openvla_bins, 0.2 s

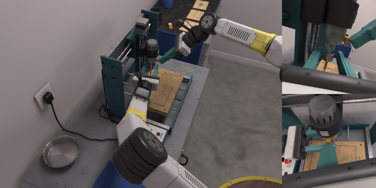R 95 -151 1029, -66 44 61, 14 -73 67, 0. L 48 -129 1077, 23 -65 73, 97 17 -15, 42. Camera 915, 1 -67 -74

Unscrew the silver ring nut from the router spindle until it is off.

128 128 128 128 128 128 0 129 128 129 128 109 107 98
